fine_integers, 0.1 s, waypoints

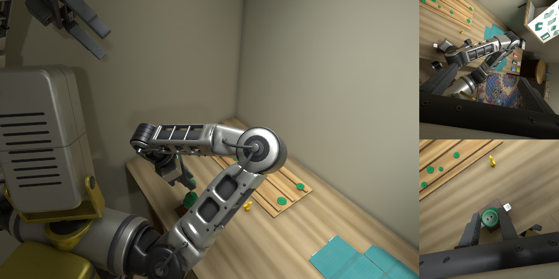R 295 -174 162, 25 -41 -88, -86 -51 0, 32. L 226 -44 581, 1 -71 -70, -54 -60 59, 110. Base. Camera -180 -378 754, 73 22 -64, 29 -96 0
29514,-17400,16238,24555,-13985,6306,3181,22620,-4353,58078,22775,-6596,2899,11000,0,0,0

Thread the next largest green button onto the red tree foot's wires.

29526,-17354,15675,24573,-13984,6247,2592,22604,-4415,58087,22835,-6537,2967,11000,0,6,0
